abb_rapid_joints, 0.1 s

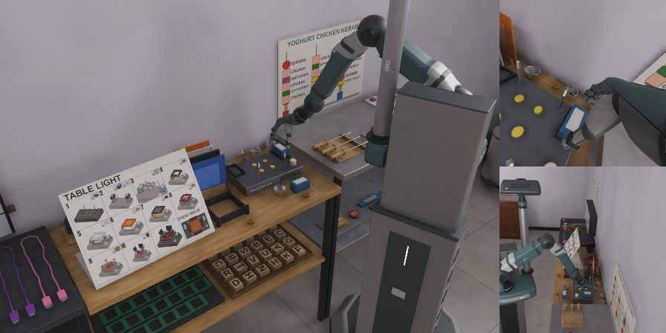R joints -89 51 101 -12 25, 44 617 107, -25 10 -96, 36 93 0, 85, tips 15 -4 125, 21 96 126, 4 97 125. Torso joints 733. Base. Camera -1316 -266 1033, 67 51 -54, 59 -80 -3
MoveAbsJ [-88.9,51.1,101.1,-12.1,25.1], vmax, fine, tool0;
g_MoveTo 85.1;
Set_thumb [14.7,-3.5,124.6];
Set_index [21.0,96.3,125.6];
Set_middle [4.2,96.8,125.3];
Set_torso [732.8];
Set_base [0.0,0.0,0.0];

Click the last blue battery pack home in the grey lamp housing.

MoveAbsJ [-88.9,50.4,101.3,-11.3,25.0], vmax, fine, tool0;
g_MoveTo 84.2;
Set_thumb [14.7,-3.4,124.7];
Set_index [21.2,96.8,125.7];
Set_middle [4.3,96.6,125.3];
Set_base [0.2,0.0,0.0];
